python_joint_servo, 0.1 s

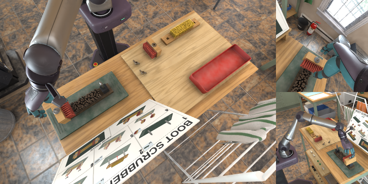R joints 17 40 -35 67 -7 54 52, 512 -442 158, 0 1 -100, 0 -100 -1, 75, tips 15 2 125, 24 92 126, 6 91 126, -10 40 66, -21 39 59. Torso joints 607. Base. Camera 783 -242 660, -26 19 -95, 57 82 1
arm.servo_j([0.299, 0.693, -0.614, 1.174, -0.118, 0.934, 0.912])
arm.gripper.move(0.075)
arm.move_thumb(0.015, 0.002, 0.125)
arm.move_index(0.024, 0.092, 0.126)
arm.move_middle(0.006, 0.091, 0.126)
arm.move_ring(-0.010, 0.040, 0.066)
arm.move_little(-0.021, 0.039, 0.059)
torso.move(0.607)
base.move(0.000, 0.000, 0.000)

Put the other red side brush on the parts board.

arm.servo_j([0.302, 0.702, -0.614, 1.183, -0.116, 0.913, 0.917])
arm.move_thumb(0.015, 0.001, 0.125)
arm.move_index(0.024, 0.092, 0.125)
